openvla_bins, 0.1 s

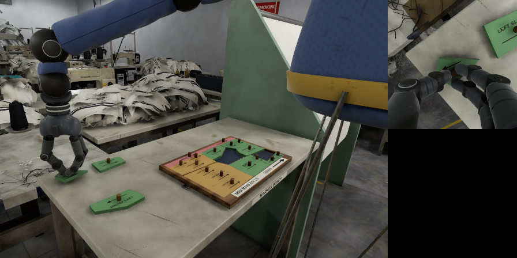R -397 122 750, -5 94 33, 98 -1 18, 2, tips 0 -13 176, 15 14 178, -15 9 177. Base. Camera 427, 5 -94 -33

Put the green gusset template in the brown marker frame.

129 122 126 128 128 128 0 128 128 128 128 128 128 128 128 128 128 128 128
